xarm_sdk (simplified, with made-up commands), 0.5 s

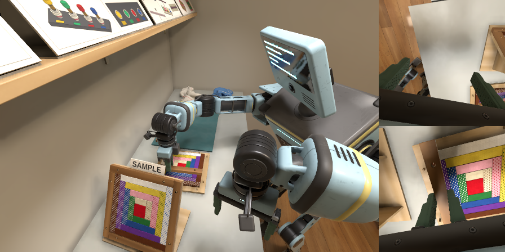R 655 -160 99, 0 0 -100, -54 -84 0, 21. L 580 209 226, 0 -1 -100, 60 -80 0, 110. Base. Camera 779 404 666, -30 -78 -55, -92 38 -3
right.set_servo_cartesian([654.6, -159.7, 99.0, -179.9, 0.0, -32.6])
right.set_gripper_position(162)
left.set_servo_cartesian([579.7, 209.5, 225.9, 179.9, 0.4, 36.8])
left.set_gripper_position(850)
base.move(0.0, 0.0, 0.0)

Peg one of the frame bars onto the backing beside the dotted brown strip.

right.set_servo_cartesian([659.9, -125.3, 59.1, -180.0, 0.1, -33.0])
right.set_gripper_position(117)
left.set_servo_cartesian([579.7, 209.8, 225.8, 179.9, 0.4, 36.8])
